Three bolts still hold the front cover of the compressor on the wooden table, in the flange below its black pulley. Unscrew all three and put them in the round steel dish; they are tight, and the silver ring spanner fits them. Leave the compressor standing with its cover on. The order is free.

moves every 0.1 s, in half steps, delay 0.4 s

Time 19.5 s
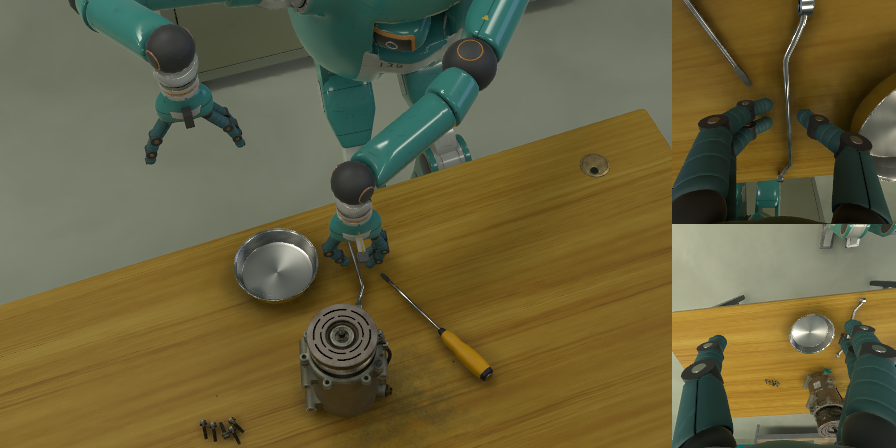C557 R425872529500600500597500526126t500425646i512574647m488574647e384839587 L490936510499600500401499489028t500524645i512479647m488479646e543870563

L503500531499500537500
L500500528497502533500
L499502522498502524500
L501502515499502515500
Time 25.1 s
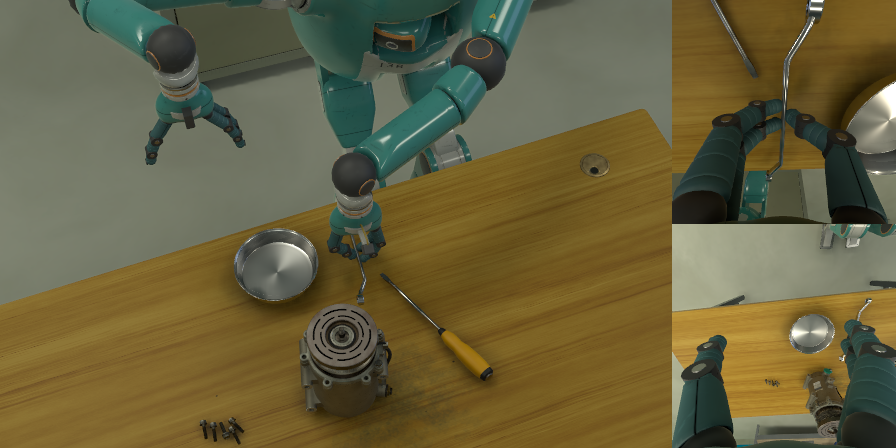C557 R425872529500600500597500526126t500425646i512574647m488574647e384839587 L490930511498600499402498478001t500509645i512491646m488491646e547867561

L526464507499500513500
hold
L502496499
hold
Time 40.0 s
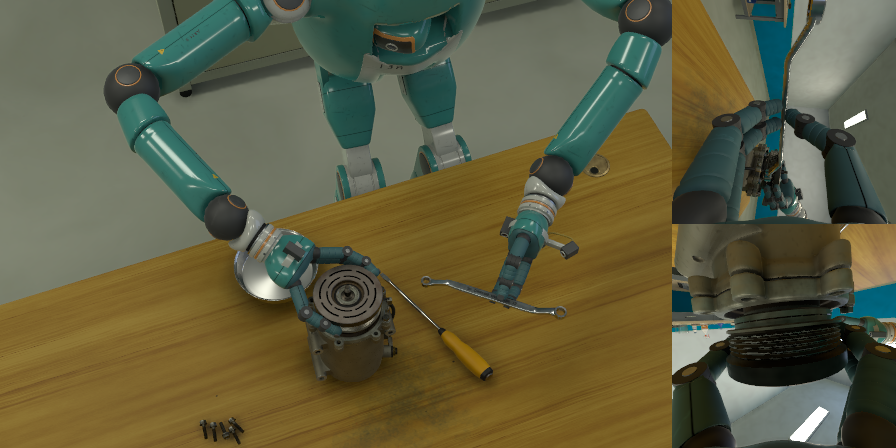C557 R485893466580536452552499585097t500444645i512557647m488559647e397865555 L546890463458505409498400496001t500509645i512491646m488491646e612850568

R508460544496498500500
R508460538496498500500
R504460522
hold
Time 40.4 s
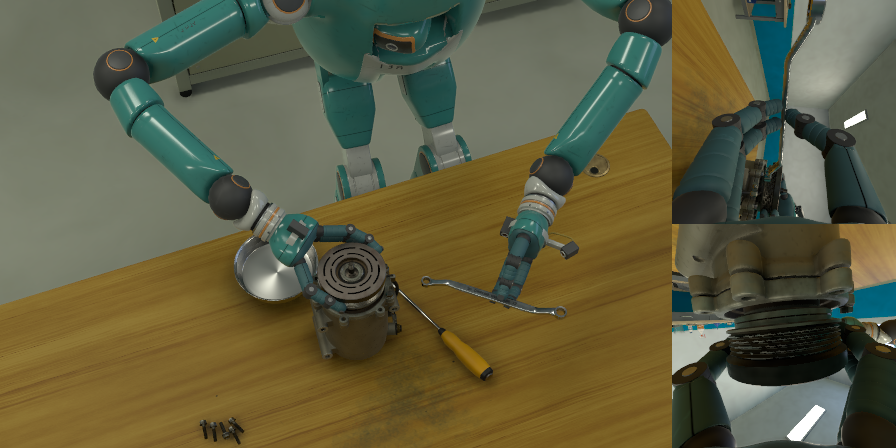C557 R487892476581535453551498586097t500444645i512557647m488559647e393861561 L546890463458505409498400496001t500509645i512491646m488491646e612850568

R500462500
hold
hold
hold
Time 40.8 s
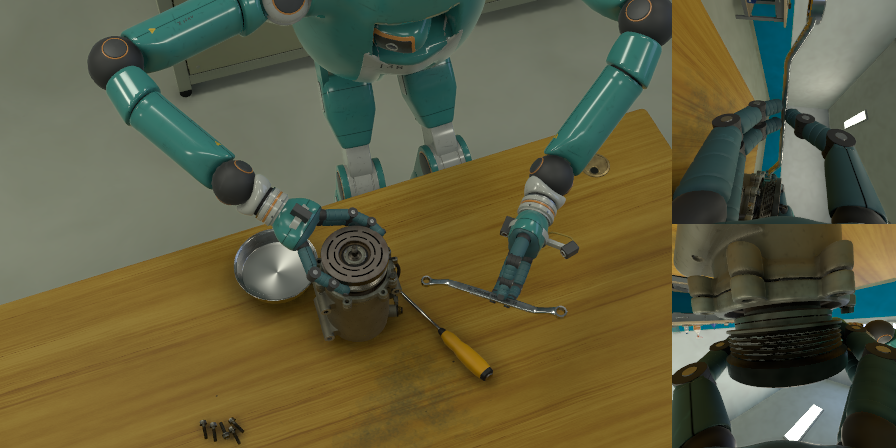C557 R488892483582536454549498587097t500445645i512557647m488560647e391858564 L547890463458505409498400496001t500509645i512491646m488491646e612850568

hold
hold
hold
hold
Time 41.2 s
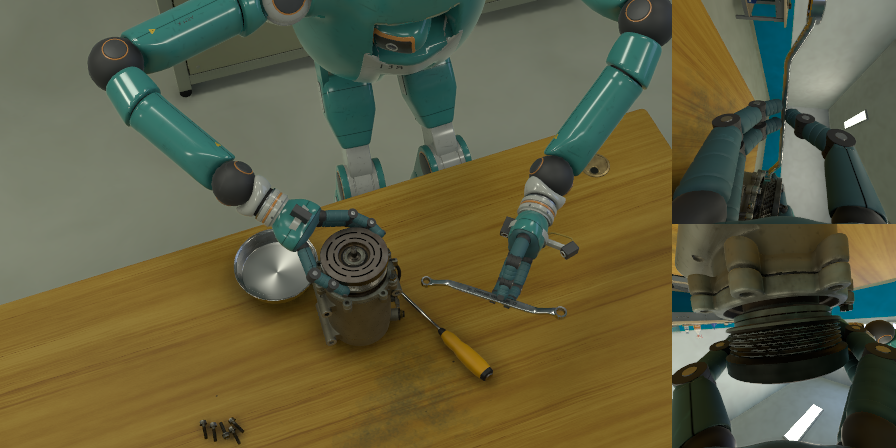C557 R488892482582535454550498587097t500445645i512557647m488559647e391858564 L546890463458505409498400495001t500509645i512491646m488491646e612850568

hold
R502466506496508500500
R501470508496514500500
R503472507496514500500
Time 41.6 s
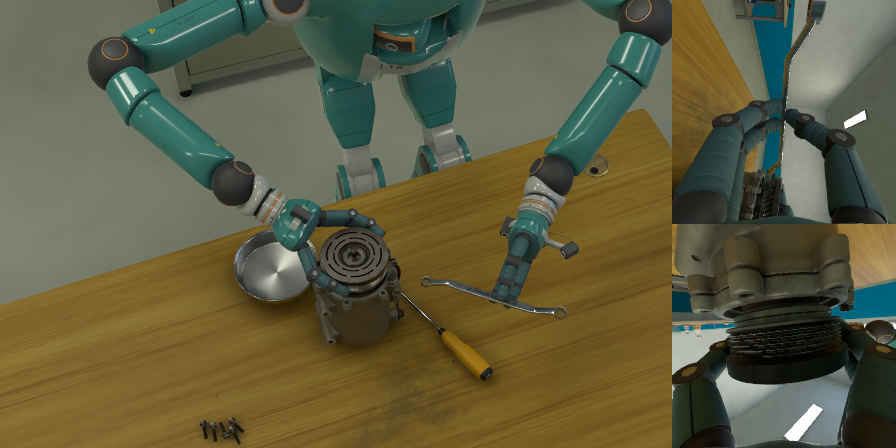C557 R488892482582536454550498587097t500445645i512557647m488559647e391858564 L546890463458505409498400495001t500509645i512491646m488491646e612850568

R501474504496512501500e509450501
R500474504496510500500e514452497
R500476504
R500482500496502500500
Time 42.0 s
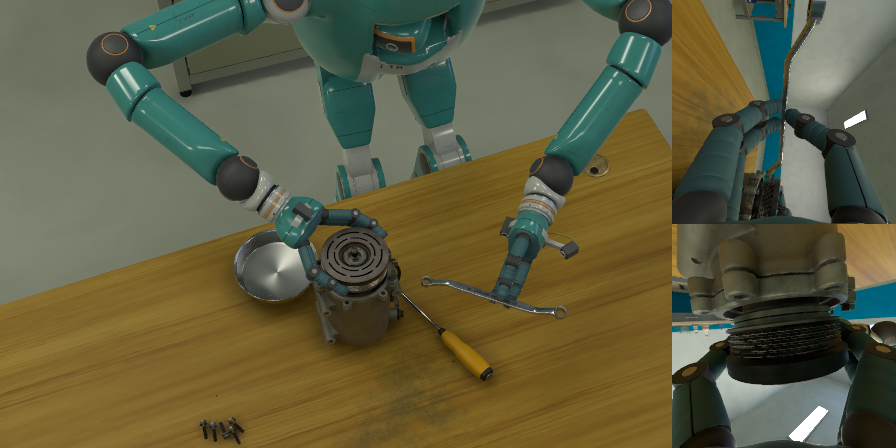C557 R488893483578536449555498583097t500445645i512557647m488559647e391855564 L546890463458505409498400496001t500509645i512491646m488491646e612850568

R500486496496502500500
R500490494
R500492496
R499494496
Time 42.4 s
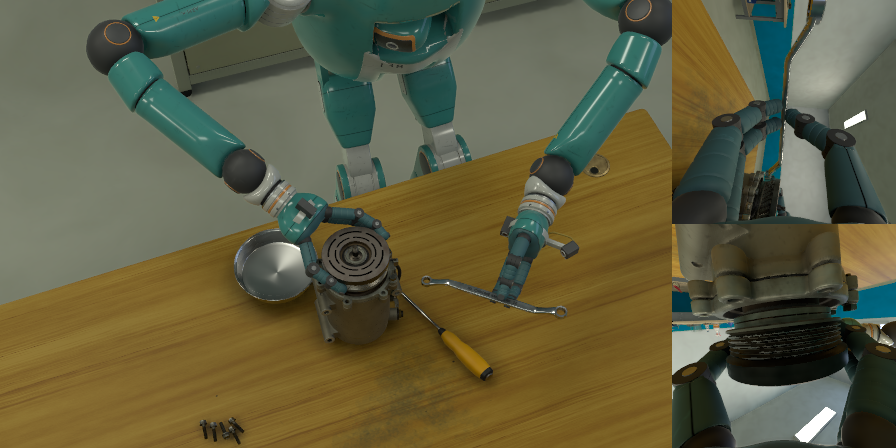C557 R488893483575535444560499580097t500444645i512557647m488559647e393848564 L547890463458505409498400495001t500509645i512491646m488491646e612850568

R497494497
hold
hold
R496498501
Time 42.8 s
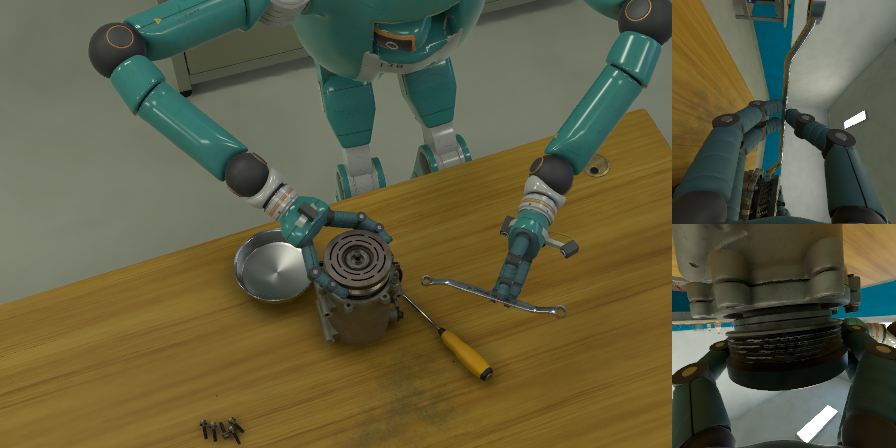C557 R489894481575534443561498579097t500444645i512557647m488559647e394849562 L547890463458505409498400496001t500509645i512491646m488491646e612850568

R494500502
R494500502
hold
hold
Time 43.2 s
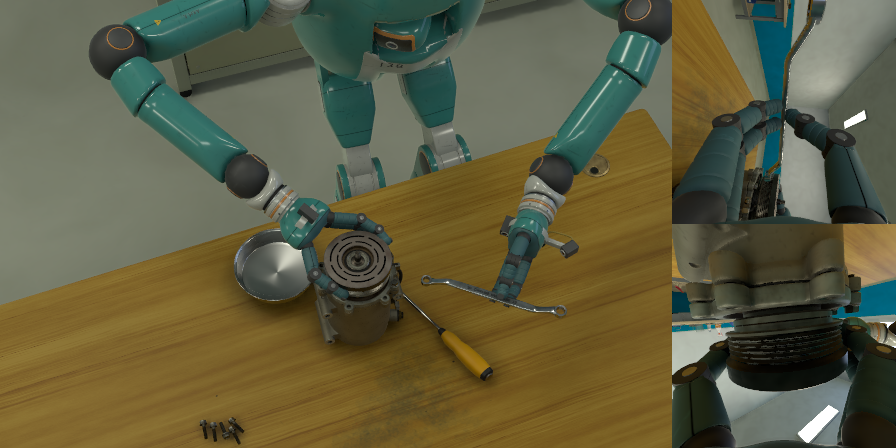C557 R489894481575534444561497579097t500445645i512557646m488559647e394849562 L546890464458505409498400496001t500509645i512491646m488491646e612850568

R498486505500500500500
hold
R499488503
hold
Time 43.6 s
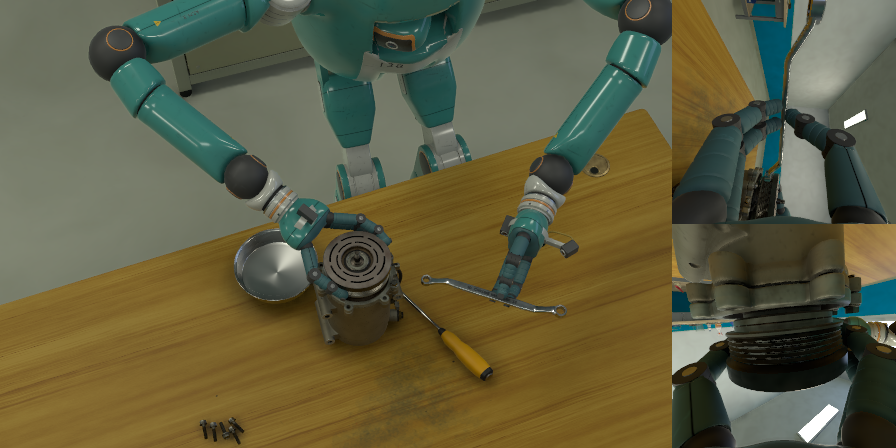C557 R489894481575534444561497579097t500445645i512557646m488559647e394850562 L546890464458505409498400496001t500509645i512491646m488491646e612850568

hold
hold
hold
R498486505500500500500
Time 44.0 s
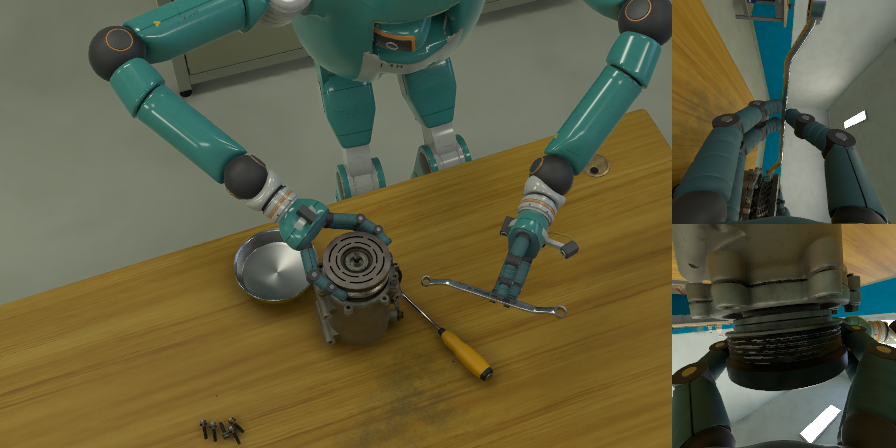C557 R489894481575534444561495579097t500444645i512556646m488559647e394850562 L546890463458505409498400496001t500509645i512491646m488491646e612850568

hold
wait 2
Rt500531499i500473500m500472500
R503498503t500515501i500487501m500487501
Rt500499500i500500501m500500501
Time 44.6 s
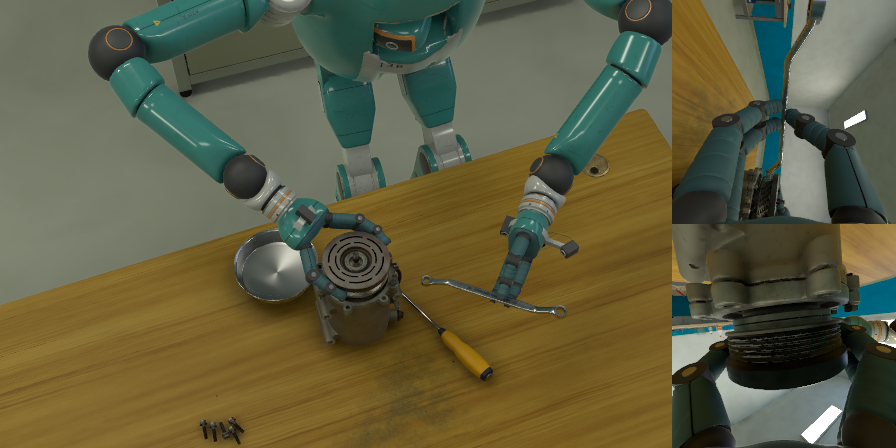C557 R488894481575535444561495579097t500444645i512556646m488559647e393850563 L547890463458505409498400496001t500509645i512491646m488491646e612850568

Rt500499500i500502500m500502500
Rt500499500i500503500m500503500
Rt500500501i500504500m500504500
Rt500494501i500510500m500509500
Rt500490502i500511501m500511500
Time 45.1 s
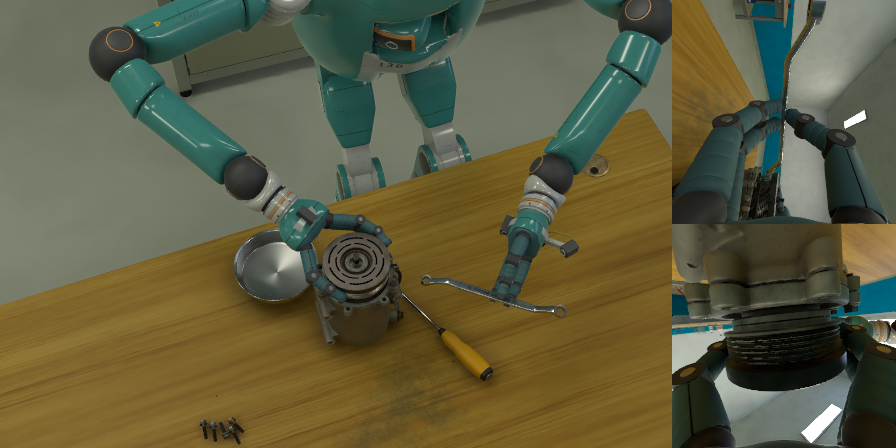C557 R489894480575534444561495579101t500441645i512557647m488560647e394851562 L546890464458505409498400496001t500509645i512491646m488491646e612850568

Ri500512500
R497508503m500505499
Rt500498500
Rt500500501
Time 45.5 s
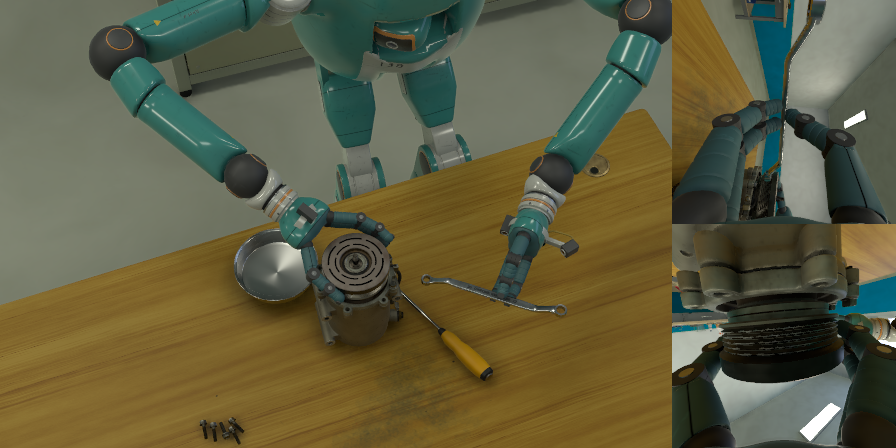C557 R489892480575533443561496579116t500433645i512564647m488567647e394850562 L547890464458505409498400496001t500509645i512491646m488491646e612850568

Rt500499500
hold
hold
R497506499495492508500
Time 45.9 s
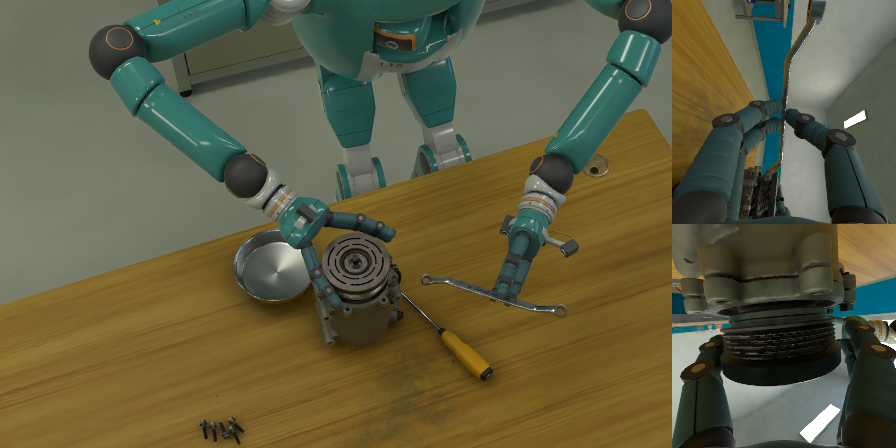C557 R489893481575534444561496579126t500426646i512574647m488574647e394850562 L547890464458505409498400496001t500509645i512491646m488491646e612850568

R493512498492486512500t500500499
R487514499496484512500
R483508500499478515500
R483504500501472519500
R482504498501470521500
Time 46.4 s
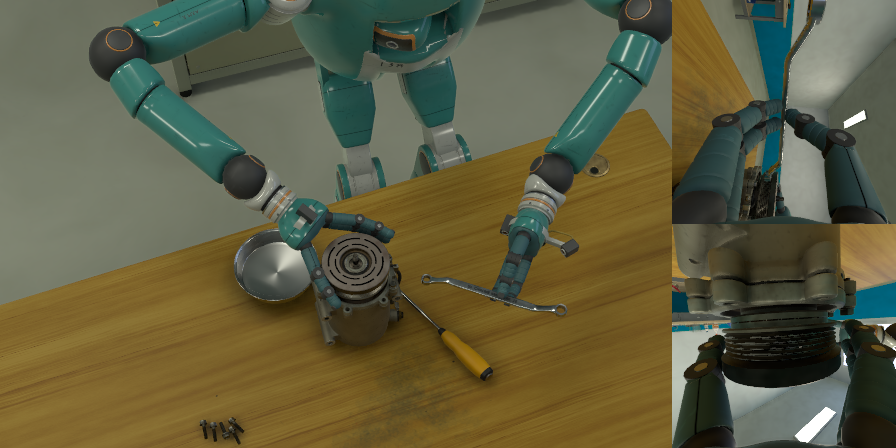C557 R488894481576536446558500581126t500425646i512574647m488574646e393852562 L547889464458505409498400496001t500509645i512491646m488491646e612850568

R486504497501470521500i500497501
R493504498501470521500i500499500
R497504499499470522500
R499506498501470521500
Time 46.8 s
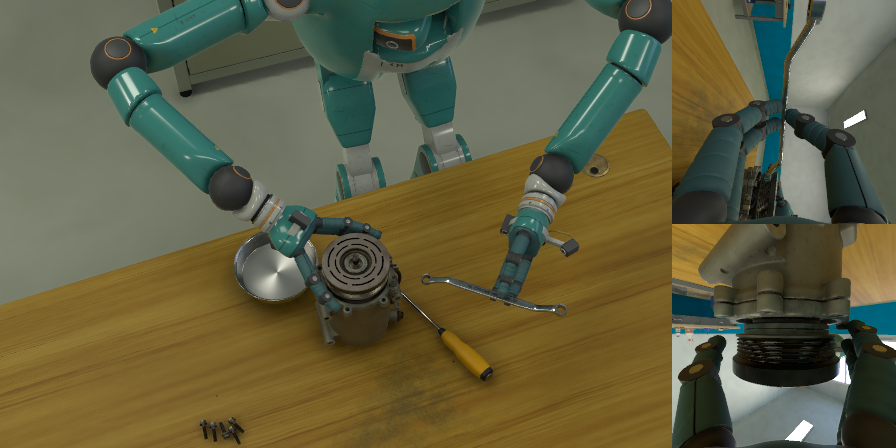C557 R485896481579545460542506590126t500425645i512576646m488574646e393857562 L547889464458505409498400496001t500509645i512491646m488491646e612850568

R499506498501470521500
R499506498501472521500
R501504497501474521500
R501502497500478517500
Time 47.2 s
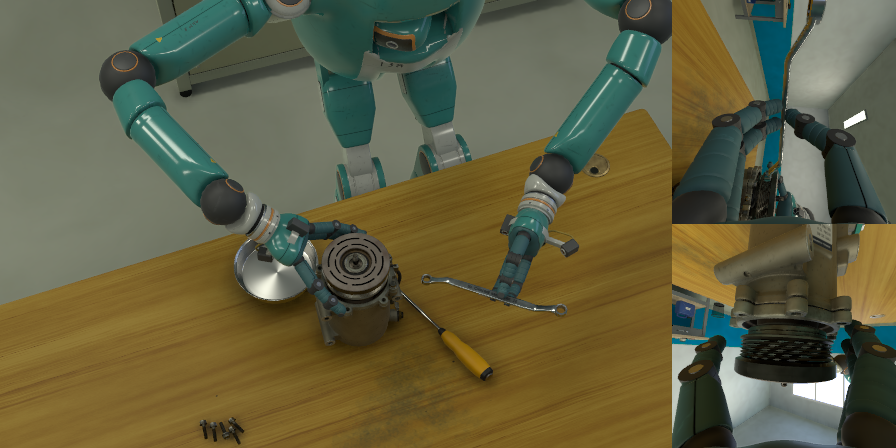C557 R484898481579558478519511598126t500425645i512574647m488574646e396860557 L547889464458505409498400496001t500509645i512491646m488491646e612850568

R500502500500486511500
hold
R500500500
R500500500500500500500
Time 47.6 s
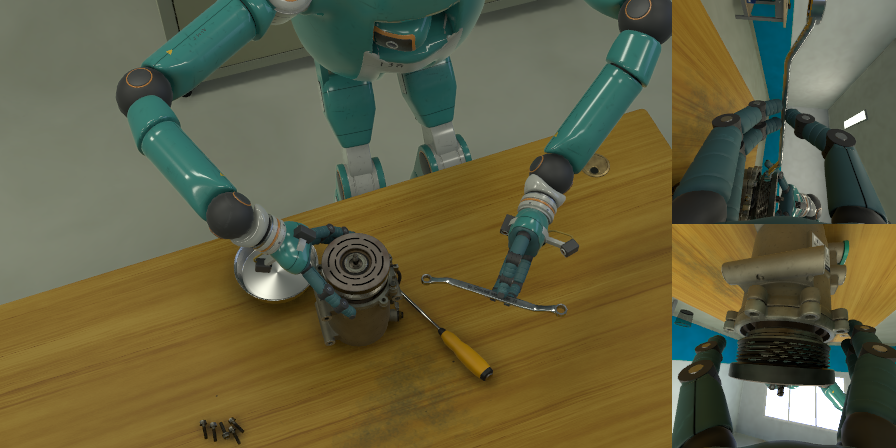C557 R483899481572569495497511599126t500425645i512574646m488574646e403863549 L547889464458505409498400496001t500509645i512491646m488491646e612850568

hold
R502502499
R506508500502502499500
R508512499504504500500
R508514499504504500500
R508512499504504500500
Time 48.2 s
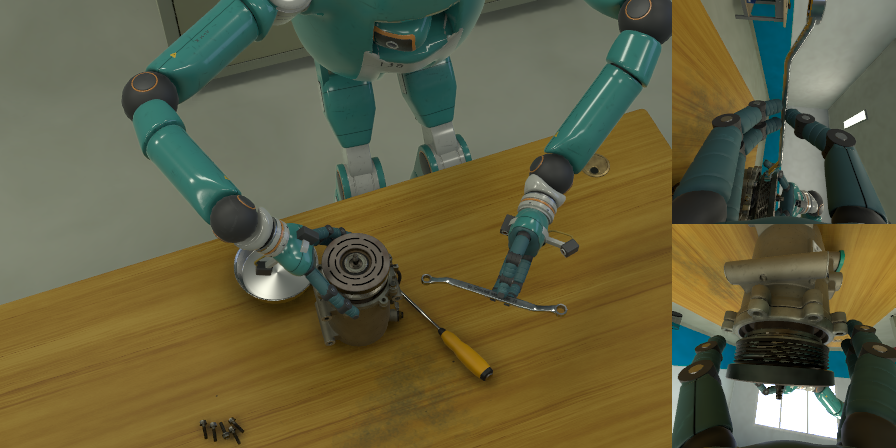C557 R483900481570572498492510599126t500425645i512574646m488574646e406863547 L547889464458505409498400496001t500509645i512491646m488491646e612850568

hold
hold
hold
Rt500508501i500498501m500493500
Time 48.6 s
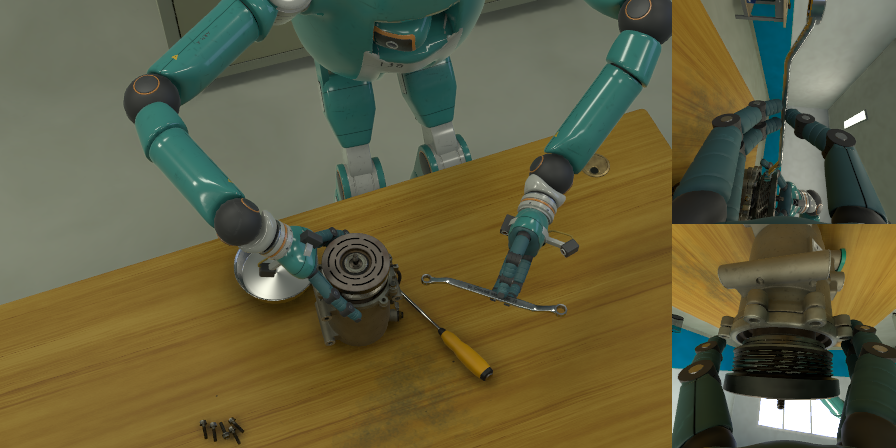C557 R485902481570572498494508600126t500425645i512574646m488574646e407864546 L547889464458505409498400496001t500509645i512491646m488491646e612850568

Rt500513501m500488500
Rt500510501m500488500
Rt500497500m500489500
Rt500501501i500494502m500499500
Rt500514504i500486504m500492502
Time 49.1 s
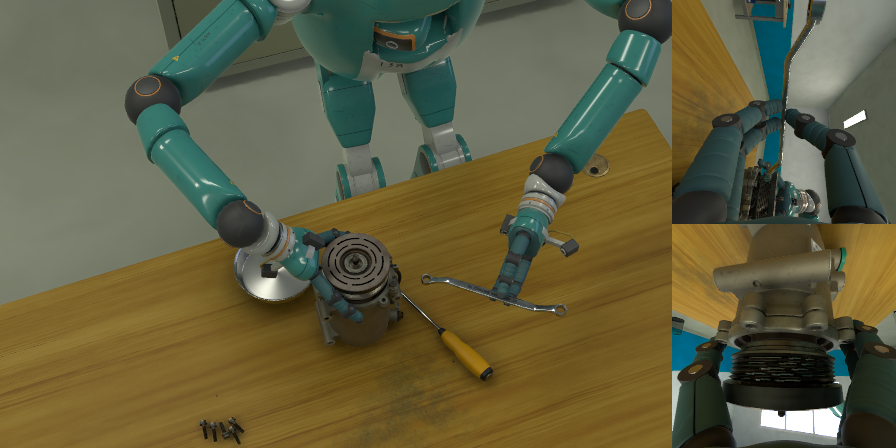C557 R485903481569572498495507600126t500428645i512575646m488570647e407864546 L547889464458505409498400496001t500509645i512491646m488491646e612850568

Rt500529505i500480506m500485503
Rt500532504i500478506m500479503
Rt500529502i500478505m500477502
Rm500477502
